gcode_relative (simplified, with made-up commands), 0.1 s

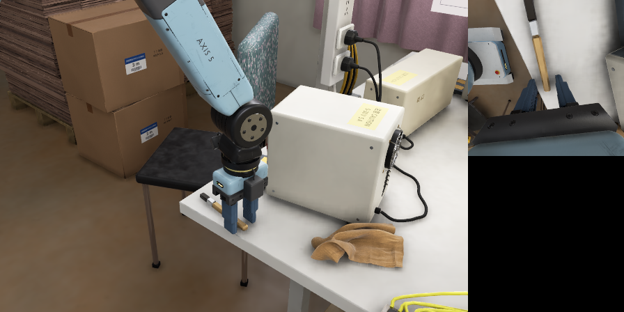R 737 87 777, 0 0 -100, 99 15 0, 38. Camera 381 -464 1335, 45 72 -53, 85 -53 0

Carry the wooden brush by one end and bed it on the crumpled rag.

G4 P0
